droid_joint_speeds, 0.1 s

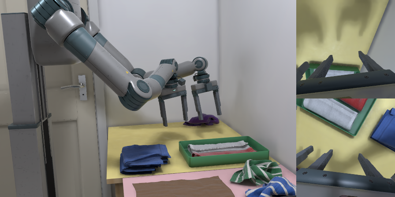R joints 41 8 -62 95 37 -102 -48, 542 40 882, 9 5 -99, -91 -41 -11, 100. L joints 38 3 -19 72 19 -97 -47, 722 127 881, 15 -13 -98, 90 42 8, 100. Torso joints 866. Base. Camera 407 -1516 1267, 1 99 -17, 100 -2 -5

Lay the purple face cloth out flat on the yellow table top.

[0.01, -0.01, 0.00, -0.03, 0.00, 0.01, -0.01, 0.22, 0.01, 0.00, 0.00, -0.03, 0.00, 0.02, -0.01, 0.22, 0.000, -0.132, -0.119, 0.57]
